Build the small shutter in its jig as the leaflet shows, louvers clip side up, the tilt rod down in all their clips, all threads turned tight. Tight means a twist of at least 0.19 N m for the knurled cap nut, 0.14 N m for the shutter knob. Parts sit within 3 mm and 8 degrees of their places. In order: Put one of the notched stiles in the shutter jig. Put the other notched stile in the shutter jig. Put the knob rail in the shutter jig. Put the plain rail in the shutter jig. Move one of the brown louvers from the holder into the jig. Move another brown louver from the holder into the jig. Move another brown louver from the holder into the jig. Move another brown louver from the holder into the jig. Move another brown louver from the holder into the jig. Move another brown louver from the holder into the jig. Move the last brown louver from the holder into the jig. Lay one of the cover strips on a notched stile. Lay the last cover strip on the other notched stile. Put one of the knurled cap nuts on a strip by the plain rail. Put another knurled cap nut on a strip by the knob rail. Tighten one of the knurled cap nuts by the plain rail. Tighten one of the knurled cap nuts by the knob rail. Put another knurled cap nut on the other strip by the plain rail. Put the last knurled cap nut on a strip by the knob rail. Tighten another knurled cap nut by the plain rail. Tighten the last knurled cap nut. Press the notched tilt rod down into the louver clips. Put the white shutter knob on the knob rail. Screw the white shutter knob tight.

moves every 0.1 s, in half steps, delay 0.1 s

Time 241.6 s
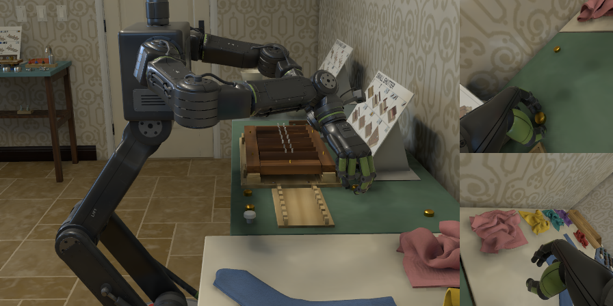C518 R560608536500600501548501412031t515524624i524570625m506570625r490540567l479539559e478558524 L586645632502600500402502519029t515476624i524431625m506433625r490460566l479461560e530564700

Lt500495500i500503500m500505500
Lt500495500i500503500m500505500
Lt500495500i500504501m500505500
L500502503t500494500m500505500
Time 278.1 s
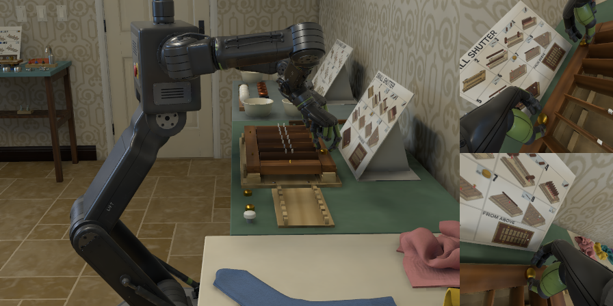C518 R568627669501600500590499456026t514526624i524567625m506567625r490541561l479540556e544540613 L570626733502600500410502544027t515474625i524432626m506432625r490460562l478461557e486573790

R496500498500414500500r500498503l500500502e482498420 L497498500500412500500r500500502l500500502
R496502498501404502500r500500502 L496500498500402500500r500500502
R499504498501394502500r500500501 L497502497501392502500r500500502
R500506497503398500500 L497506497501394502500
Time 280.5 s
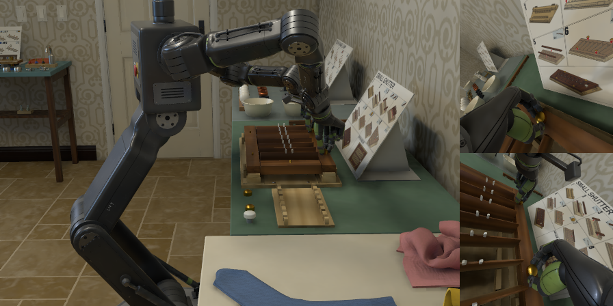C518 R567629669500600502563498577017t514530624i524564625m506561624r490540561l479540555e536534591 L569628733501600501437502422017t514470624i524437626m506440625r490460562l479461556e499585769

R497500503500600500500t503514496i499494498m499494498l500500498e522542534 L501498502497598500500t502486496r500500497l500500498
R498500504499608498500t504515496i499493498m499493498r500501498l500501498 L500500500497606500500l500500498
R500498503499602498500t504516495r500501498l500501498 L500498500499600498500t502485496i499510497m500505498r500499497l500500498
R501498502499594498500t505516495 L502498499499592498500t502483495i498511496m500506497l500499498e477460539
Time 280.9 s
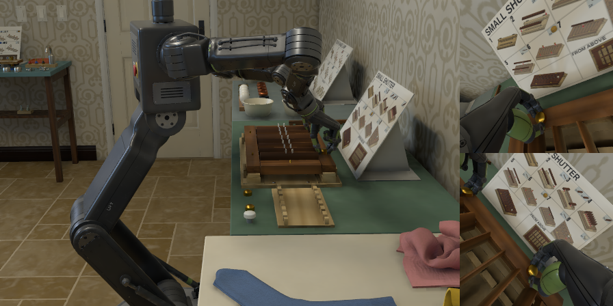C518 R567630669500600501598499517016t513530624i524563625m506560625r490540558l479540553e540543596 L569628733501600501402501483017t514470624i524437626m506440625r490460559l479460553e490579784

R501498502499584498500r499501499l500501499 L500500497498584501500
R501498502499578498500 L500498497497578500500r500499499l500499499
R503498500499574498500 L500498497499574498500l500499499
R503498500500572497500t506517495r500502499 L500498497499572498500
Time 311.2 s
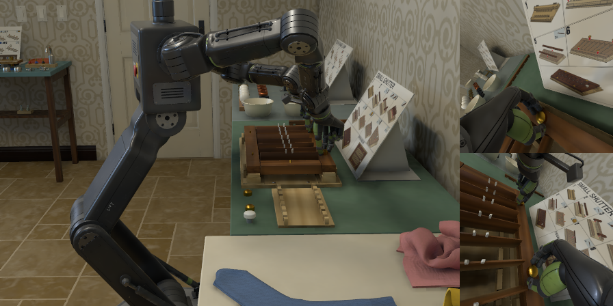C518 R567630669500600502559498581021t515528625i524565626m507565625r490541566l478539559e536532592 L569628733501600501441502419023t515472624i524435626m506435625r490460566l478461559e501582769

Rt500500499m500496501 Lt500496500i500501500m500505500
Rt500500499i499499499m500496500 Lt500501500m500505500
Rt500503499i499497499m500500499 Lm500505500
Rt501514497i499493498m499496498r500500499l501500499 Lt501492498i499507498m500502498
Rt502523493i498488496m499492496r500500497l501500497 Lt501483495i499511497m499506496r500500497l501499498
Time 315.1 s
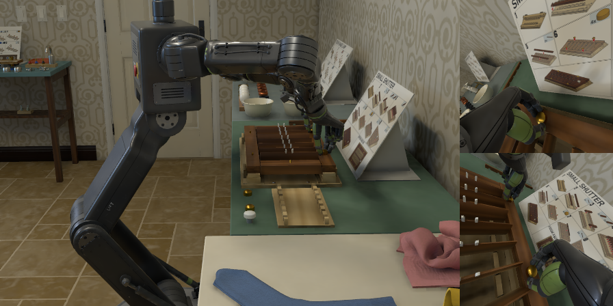C518 R567629669501600502572498569019t515528625i524563626m506561626r490541566l479539559e535546584 L569628733501600501428501430018t515470624i524436625m506439625r490460565l479461559e499581773

R496500501500510500500t502519494i498488496m500491496l501500497 L498498501500510500500t502483495i499509498m500507498r500500497l501500497
R496500501498550501500i498487496r500500497 L501498502500550500500i499509497m500507497r500500497
R497500503498588501500t502519494r500500497l501501498 L504498502500590500500r500500497l500500498
R497500503500606500500t503521493i497486495m499489495l500500498 L504498502500608500500t501480493i498510497m500507497r500500497l500500498e453470566
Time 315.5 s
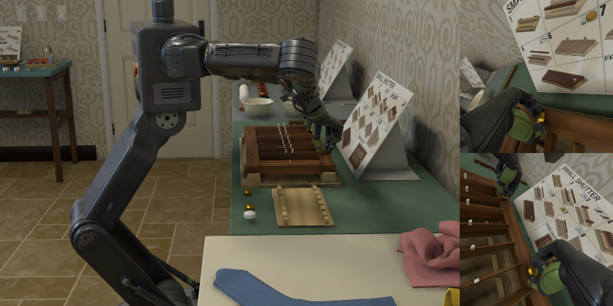C518 R567630669500600501588499548016t514530624i525562626m507561625r490540562l479539556e537551588 L569628734501600501413501451016t517470624i524437625m506441624r490460562l479460555e493579780

R498500501500604497500t505525491i496486495m499487494r500500497l500500498 L503498497499606498500t500475491i498512496l500500498
R498498501499570498500t508526491i496486495l500500498 L503496495497568497500t497475491i498513496r500499497l500499498
Rr500501497l500501498 L502496493497526497500t496474490i498515495l500499498
Rt512525491l500501498 Lm500500501r500499498
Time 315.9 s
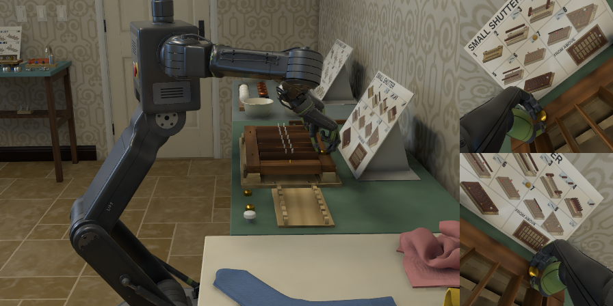C518 R567630669501600500599499490015t509531624i524560626m506561625r490540559l479540553e541555598 L569629735501600500400501509013t517469624i523436625m506446622r490460559l478460553e488575788

hold
Rt513526490r500501498l500501499 Lr500499499l500499499
hold
R499498498500498500500t507514496i498492497m500493497r500500499 L501494492497498500500t499486496i499509498
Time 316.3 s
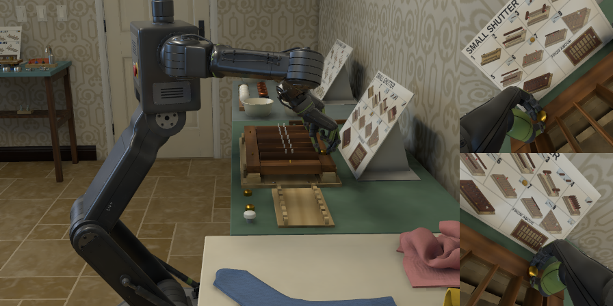C518 R567630669501600500599499490015t510531624i524561626m506561625r490542557l478541552e541555598 L569628735502600500400502510013t516469624i523436625m506446623r490459557l478459551e487575788

R499498498500494500500t500501500i500499500m500499500r500499501l500499500 L501494492498492501500t500499500i500501500r500501500l500501501
R499494498500476500500t500498500i500502500m500502500 L501492492500474500500t500502500i500498500m500498500
R499490498501444502500t500497500i500504500m500504500r500500501e484476454 L498488491500444500500t500503500i500496500m500495500
R497488497503426500500t502495500i500507500m500506500r500500502l501500502e478472441 L497486493500426500500t500503499i500495500m500494500
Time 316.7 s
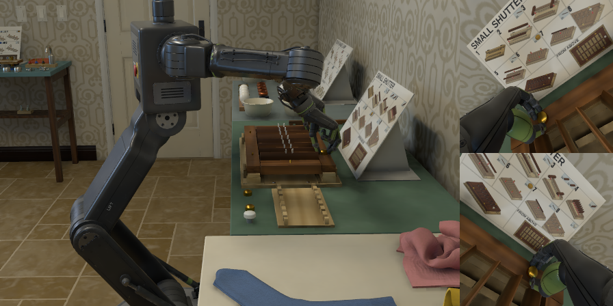C518 R567629669501600500600499504019t509528624i524563626m506563626r490541557l478540552e540554596 L570628734501600500400501495018t516472625i523435625m506445623r490459557l478459552e488575787

R497490497502426499500t504496500i500505500m500505500r500500504l501498503e475478446 L495490494502426499500i500499500
R497500497500432500500t504499500l501499505e480484462 L496500498502430499500t500501500m500494501r500500502l501500501
R499508498500436500500t503501500l500499503 L497506500500432500500m500494502r500500504
R498508501503448500500i500499499r500500502l500500502 L496510501501446502500m500494502r500501504l501501505e529514456
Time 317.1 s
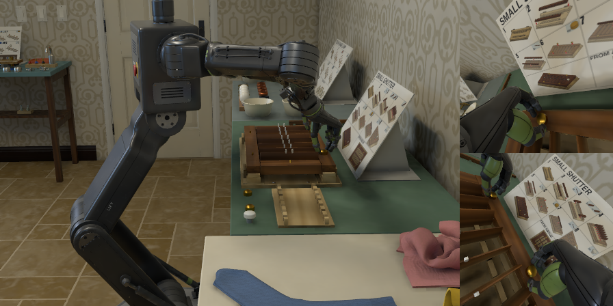C518 R567629669500600501583499556028t513525624i524568626m506568625r491541561l479539556e536549586 L569627733502600500417502444024t516474624i523433626m506438624r490460558l478460553e495579778

R498502501503474500500m500499500l500500502 L496504501501474502500t499500500r500500506e518502478
Rt501501500r499500502 L498498501502492499500r500500504
Rr499500502l500500502 Lm501499500r500499503l500500502
R498498501r500500502 L496498501500500500500r500500502l500500502
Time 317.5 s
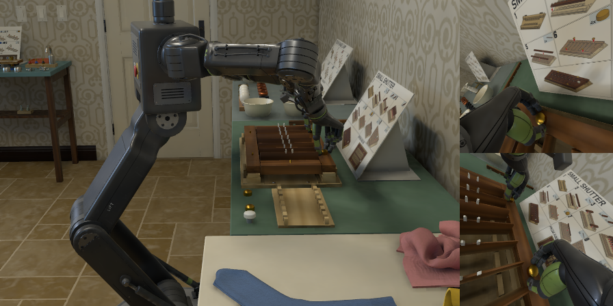C518 R567630669500600502572498569026t514526624i524567625m506567625r490541564l479539558e534547583 L569628733502600501428502430026t515474624i523433625m506433625r490460564l479461557e499580773

Rt501504500i500496500m500495500r500499502l500500501 Lt500496500i500505500m500505500l500500502
Lm500505500
Rt500504500i500496500m500494499r500500501 Lt500496500i500506500m500505500
Rt500499500i500496500m500494500 L498498501t500501500i500501500m500505500
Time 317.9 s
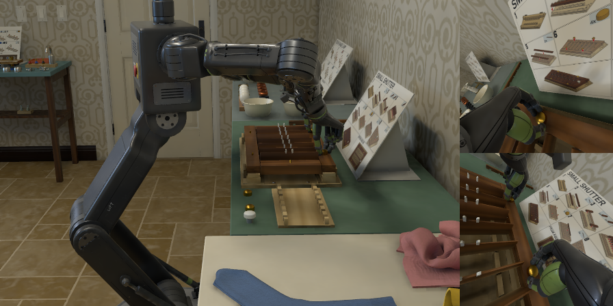C518 R567630669500600502572498569020t515528624i524564625m506563626r490540566l478539559e534547583 L569628733501600501428502430021t515472624i523436626m506437625r490460566l479461559e499580773

Rt500503499i499499500m500498499 Lm500505500
Rt501513496i498495498m500494497r500500498l501501499 Lt500495499i500505499m500501499
Rt502523493i498491497m499491495r500500497l501501497 Lt501484496i499509497m500504497r500499498l500500498
Rr500500497 Lt502479494i499511497m499506496r500500497
R497498500499520498500i499490497m500490496r500500497l501500497 L497498500500520500500t502481494m499507497l501500497
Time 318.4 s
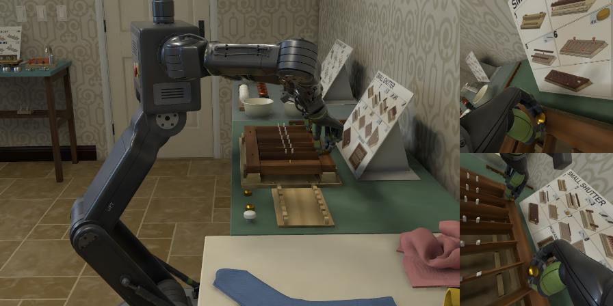C518 R567630669500600502572498569016t515531624i524563625m506561625r490540563l479540557e534547583 L569628733501600501428502430017t515471624i524438626m506440625r490460564l478461558e499580773

R498498501497562500500t502521493r500500497e515524522 L498500501500562500500r500500497
R498496501498594501500i498489496m500489495r500500497l500500498 L498500501500594500500t501479493i497513495m500509496r500500497l501499498
R501496502499606498500t506523492m499487494r500500497l500500498 L498500501497606500500t501477492i497515495m500509496r500500497l500500498
R500496500499600498500l500500498e531522577 L500500497497600500500t500476491i497517494m500507497r500500497l500500498e460472550
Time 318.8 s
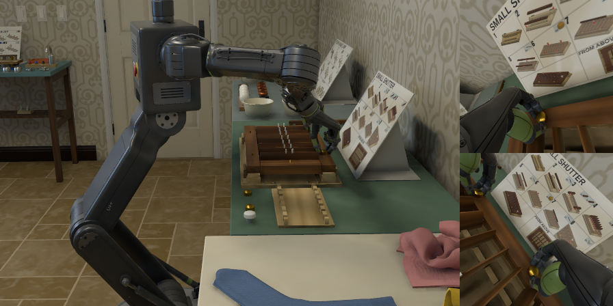C518 R567630669500600501599500516015t509531623i524561624m507561625r490540560l479540554e539554592 L569628734501600501401501483015t519469624i523436626m506444623r490460561l479460555e490577785

R500496500500560497500t511524492r500501497l500501498 L501498494499560498500t497476492m500505498l500500498
R500496500499520498500t513523492 L501498494499520498500t494477491i498519493m501503498r500499497l500499498
Rt515523491l500501499 L499498493499504498500m500501499l500499498
Rt516523491m499487494r499501499l500501499
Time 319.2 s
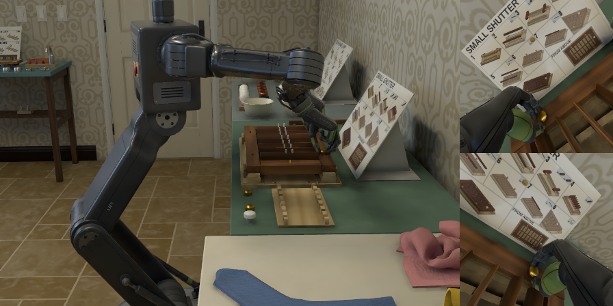C518 R567630669501600500599499489014t507532623i524561624m507561625r490541557l479541552e541555598 L569628735501600500400501510012t516468624i524436626m506446622r491459558l479460553e488574788

Lm500500501r499499499l500499499
Rt513523492 Lt500479493i497518494
R500494500500498500500t508511498i499495499m499494498 L498496491500498500500t500490497i498509498m501500500
R500494500500492500500t499500500i500501500m499500500r501500500 L498496491500492500500t500501500i500499500m500500499r501501500l500501500
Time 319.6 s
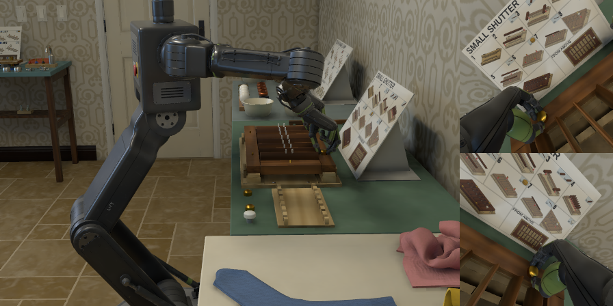C518 R567630669501600500600499491015t507531623i524561624m507561625r490542556l478541551e541555599 L569628735501600500400501509013t515468624i524436626m506446623r490458557l478458551e488574788

R499490498503468500500t500498500i500502500m500502500 L497494493500468500500t500502500i500498500m500498500
R499486498503438500500t500497500i500505500m501504500 L497488493500438500500t500504500i500496500m500496500
R497488497500426500500i500503500 L497486493500424500500t500504500i500496500m500495500
R496494495500428500500t501498500m500504500r500499501l500499501 L498490494502426499500t500502500e539514456
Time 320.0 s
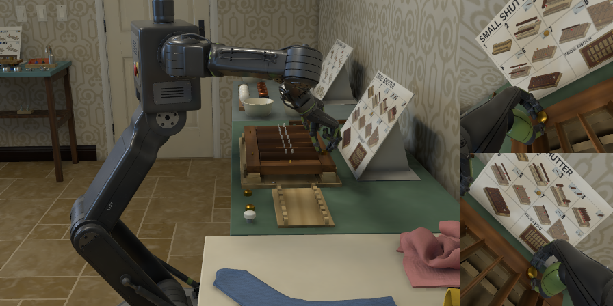C518 R567628669501600501596499529022t507528623i524565625m507565625r491542557l478541551e537552589 L569627734501600500404501471022t515472624i524432627m506441623r491459557l478459552e492577783

R497502497501434502500t505498501i500501501r499500503l500500503 L497500497502432499500e539510453
R499510498501436502500t506499501i500502501r499499504l500499503 L497508500502432499500m500497500r500500501l501500501
R498510501500452500500t506499501r500499507l501497504 L496510501500450500500i500500499
R497504500l501498504 L497504503500476500500l500500501
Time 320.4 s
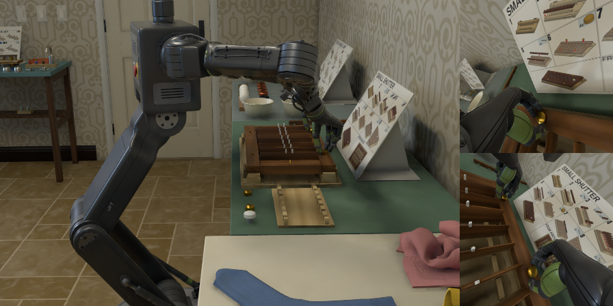C518 R567630669500600502573499568026t513526624i524567625m507568625r490540561l478540555e534548583 L569628733501600500426501432024t515473624i524430626m506438623r491460558l479459552e498580774

R497498500500496500500t502500500r500500504l501499503
Lr500500501l500500501
Rt501502500i500498500m499499500r500500502l500500502 Lt500501501i499502500m501496503r499501504l500501504
Rt501505500i500495500m499495500r500500501 Lt500497501i499506500m501500503r499500508l501501507
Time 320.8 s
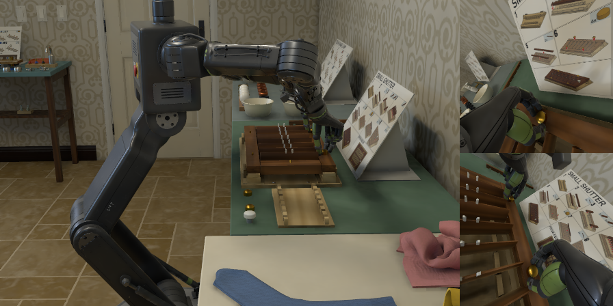C518 R567629669500600502572499569025t515527624i524566626m507567625r490540565l479539558e534548583 L569628733501600501428501430025t515473624i524431626m506436624r491460559l478460554e499580773

Ri500494500
Rt500502500i499494500m500495500 Lt500495500i500506500m500505500
Rt500499500i499499500m500495500 Lt500499500i500501500m500506500
Ri499500499m500495500 L497498500m500506500
